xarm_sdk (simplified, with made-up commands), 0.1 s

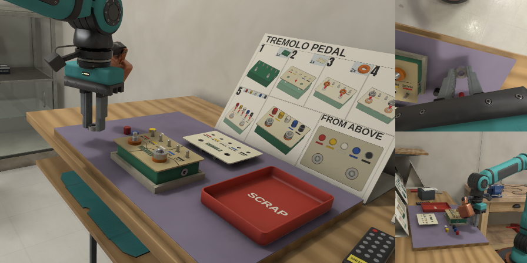R 541 295 64, 0 0 -100, -58 82 0, 22. Camera 354 -377 312, 52 78 -34, 85 -52 11
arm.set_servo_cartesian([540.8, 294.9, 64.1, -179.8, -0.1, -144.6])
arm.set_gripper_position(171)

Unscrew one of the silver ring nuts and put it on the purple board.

arm.set_servo_cartesian([534.5, 308.2, 48.7, -179.8, -0.2, -168.6])
arm.set_gripper_position(1)
